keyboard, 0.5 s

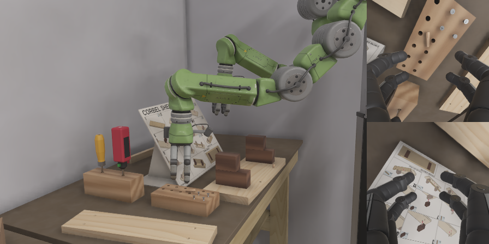R 138 200 1349, -14 99 -1, 9 0 -100, 39, tips 18 -28 147, 18 27 147, -18 27 147, -18 -27 147. L -20 319 961, -5 100 0, 0 0 -100, 71, tips 18 49 147, 18 -38 140, -18 -38 140, -18 38 140. Base. Camera 420, -1 17 98, 100 4 0

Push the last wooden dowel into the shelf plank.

L> f10 w1 x38 thumb 0 -17 -15 index 0 18 -3 middle 0 18 -3 ring 0 -18 -3
